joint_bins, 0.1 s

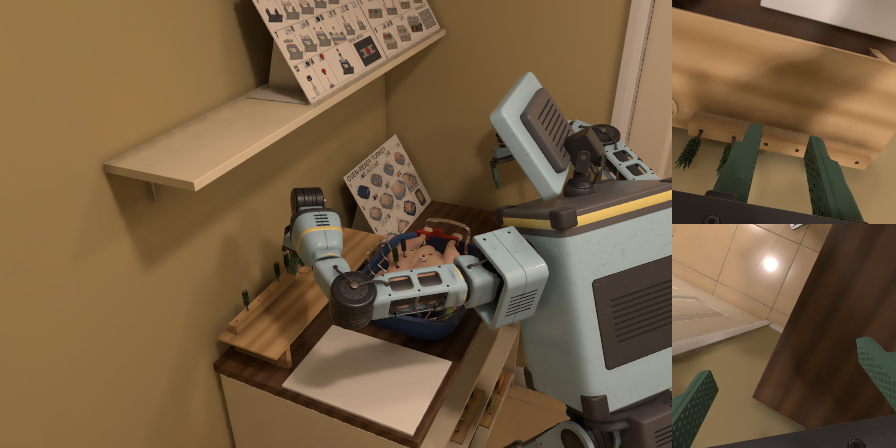R joints 128 17 -102 50 -71 109 -134, 593 -204 226, -27 -10 -96, 21 96 -16, 110. L joints 128 89 -85 96 -98 99 -136, 422 608 237, 19 15 -97, -63 77 0, 34. Torso joints 431. Base. Camera -855 936 1097, 82 -29 -49, -36 -93 -7

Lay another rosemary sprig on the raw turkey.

128 128 128 128 128 128 128 255 126 124 130 108 126 126 113 80 128 128 128 128
